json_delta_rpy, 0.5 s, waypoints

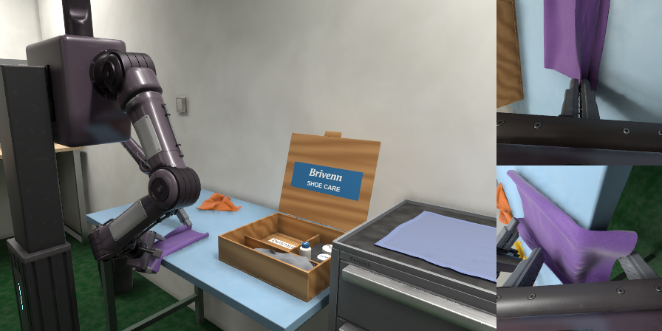R 207 -67 -11, 74 35 -57, -52 -24 -82, 96. L 387 3 26, 8 -72 -69, -7 69 -72, 2. Base. Camera -363 -1035 523, 71 68 -21, 69 -72 0

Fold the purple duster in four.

{"right": {"position": {"x": -11.3, "y": -1.5, "z": 9.8}, "rotation": {"roll": 0.0, "pitch": 0.0, "yaw": 0.1}, "grip": 0.58}, "left": {"position": {"x": -0.1, "y": -0.1, "z": 0.0}, "rotation": {"roll": -0.1, "pitch": 0.0, "yaw": 0.0}, "grip": 0.00}, "base": {"forward": -0.1, "left": 0.0, "turn_left": 0.0}}
